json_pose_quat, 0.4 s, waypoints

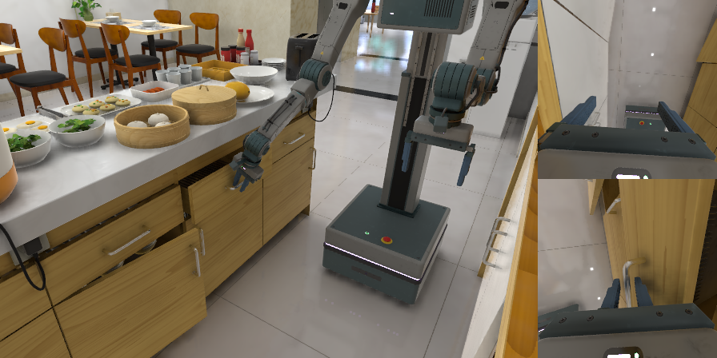R 614 -418 582, -1 -41 -91, -1 -91 41, 25. L 724 240 882, 0 0 -100, 0 -100 0, 110. Camera 1570 365 1283, -73 -49 -48, -57 83 1
{"right": {"position": [0.614, -0.418, 0.582], "rotation": [0.211, 0.977, -0.004, -0.002], "gripper": 0.025}, "left": {"position": [0.724, 0.240, 0.882], "rotation": [0.001, -1.000, 0.000, 0.001], "gripper": 0.110}}

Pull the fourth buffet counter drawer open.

{"right": {"position": [0.614, -0.418, 0.581], "gripper": 0.000}, "left": {"rotation": [0.001, -1.000, 0.000, 0.000]}}
